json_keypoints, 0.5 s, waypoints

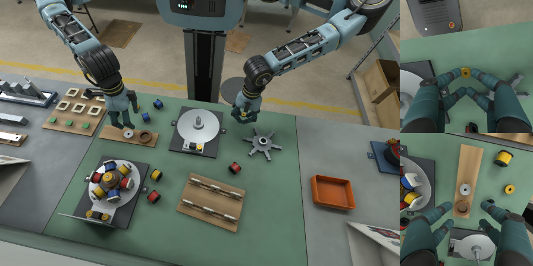R 500 -159 116, 0 0 -100, -98 -18 0, 48, tips 19 -32 131, 19 32 131, -19 32 131, -19 -32 131. L 373 227 47, -1 0 -100, 14 99 0, 14, tips 19 14 131, 19 -16 132, -19 -6 128, -19 6 128. Base. Camera 839 146 647, -52 -10 -85, -19 98 0
{"right": {"points": [499.5, -158.6, 235.9, 533.7, -152.6, 116.1, 466.3, -164.9, 115.8], "thumb": [18.6, -32.2, 131.1], "index": [18.6, 32.4, 131.4], "middle": [-18.6, 32.0, 131.1], "ring": [-18.6, -32.1, 131.2]}, "left": {"points": [373.4, 227.4, 167.1, 375.0, 243.9, 47.1, 370.2, 210.4, 47.2], "thumb": [18.9, 14.0, 130.7], "index": [18.6, -16.1, 131.8], "middle": [-18.6, -6.5, 128.1], "ring": [-18.6, 5.9, 128.2]}, "base": [0.0, 0.0, 0.000]}

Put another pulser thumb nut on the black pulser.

{"right": {"points": [500.3, -159.9, 235.3, 534.5, -153.6, 115.4, 466.9, -166.0, 115.2], "thumb": [18.6, -32.3, 131.0], "index": [18.6, 32.7, 131.4], "middle": [-18.6, 32.2, 131.0], "ring": [-18.6, -32.2, 131.1]}, "left": {"points": [497.3, 72.0, 204.5, 503.3, 78.1, 84.4, 488.1, 64.5, 84.6], "thumb": [18.9, 4.7, 127.1], "index": [18.6, -0.6, 126.2], "middle": [-18.6, -1.3, 125.9], "ring": [-18.6, 0.2, 126.1]}}
